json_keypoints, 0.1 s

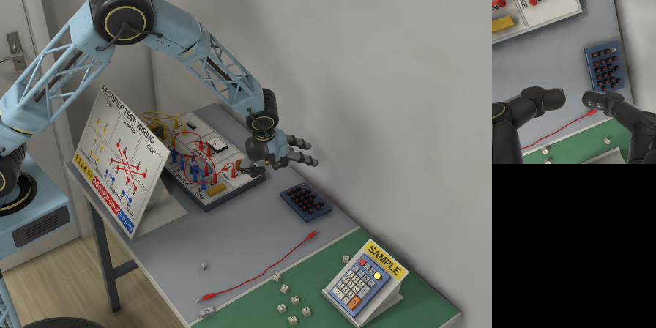R 712 -234 182, 26 14 -95, 89 -42 18, 19, tips 0 -22 158, 30 125 157, 0 20 160, -30 125 157. Base. Camera -204 -1207 1358, 49 58 -65, 76 -64 1
{"arm": {"points": [680.2, -251.5, 296.9, 694.5, -225.9, 178.8, 729.3, -242.3, 186.0], "thumb": [0.0, -22.3, 158.0], "index": [30.3, 124.7, 156.6], "middle": [0.0, 20.1, 160.1], "ring": [-30.3, 124.5, 156.6]}, "base": [0.0, 0.0, 0.000]}

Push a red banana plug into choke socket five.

{"arm": {"points": [677.2, -274.2, 288.6, 702.3, -251.8, 171.7, 733.4, -274.0, 180.7], "thumb": [0.0, -22.2, 157.7], "index": [30.3, 124.8, 156.6], "middle": [0.0, 19.7, 160.0], "ring": [-30.3, 124.2, 156.8]}}
